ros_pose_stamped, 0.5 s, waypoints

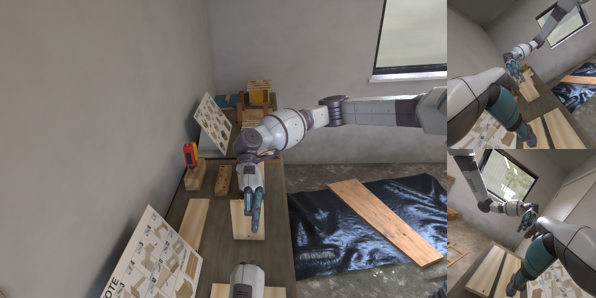R 617 -83 1100, -2 47 -88, 0 88 47, 86, tips 21 -14 152, 22 130 153, 8 54 93. L 618 150 1096, 0 -47 -88, 0 88 -47, 82, tips 21 14 152, 22 -124 154, 8 -54 93. Base. Camera 583 550 1704, 14 -86 -49, -99 -11 -9
right_pose: {position: {x: 0.6170, y: -0.0831, z: 1.1005}, orientation: {x: 0.001, y: -0.970, z: -0.244, w: 0.008}}
right_gripper: {position: 0.0858}
right_thumb: {thumb_x: 0.0215, thumb_y: -0.0142, thumb_z: 0.1517}
right_index: {index_x: 0.0217, index_y: 0.1295, index_z: 0.1528}
right_middle: {middle_x: 0.0083, middle_y: 0.0545, middle_z: 0.0927}
left_pose: {position: {x: 0.6179, y: 0.1497, z: 1.0963}, orientation: {x: -0.001, y: -0.971, z: 0.240, w: 0.002}}
left_gripper: {position: 0.0824}
left_thumb: {thumb_x: 0.0215, thumb_y: 0.0138, thumb_z: 0.1519}
left_index: {index_x: 0.0219, index_y: -0.1243, index_z: 0.1544}
left_middle: {middle_x: 0.0081, middle_y: -0.0539, middle_z: 0.0930}
base: {forward: 0.0000, left: 0.0000, turn_left: 0.000}

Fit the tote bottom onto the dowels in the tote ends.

right_pose: {position: {x: 0.6175, y: -0.0841, z: 1.1002}, orientation: {x: 0.001, y: -0.970, z: -0.245, w: 0.008}}
right_gripper: {position: 0.0860}
right_thumb: {thumb_x: 0.0214, thumb_y: -0.0138, thumb_z: 0.1520}
right_index: {index_x: 0.0215, index_y: 0.1300, index_z: 0.1523}
right_middle: {middle_x: 0.0083, middle_y: 0.0545, middle_z: 0.0926}
left_pose: {position: {x: 0.6184, y: 0.1487, z: 1.0960}, orientation: {x: -0.001, y: -0.971, z: 0.240, w: 0.002}}
left_gripper: {position: 0.0828}
left_thumb: {thumb_x: 0.0215, thumb_y: 0.0143, thumb_z: 0.1515}
left_index: {index_x: 0.0221, index_y: -0.1293, index_z: 0.1526}
left_middle: {middle_x: 0.0081, middle_y: -0.0540, middle_z: 0.0933}
base: {forward: -0.0064, left: 0.0562, turn_left: 0.001}
